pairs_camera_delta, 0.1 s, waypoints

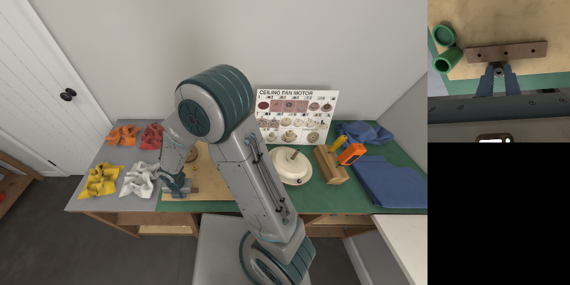R -144 234 699, 0 64 77, 100 1 -1, 16. Base. Camera 716, 0 -64 -77

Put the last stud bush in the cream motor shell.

position x=+0 y=-26 z=-31 rotation rx=+0.0 ry=+0.2 rz=+0.0 grip=-3 | base forward=+0 left=+0 turn_left=+0.0
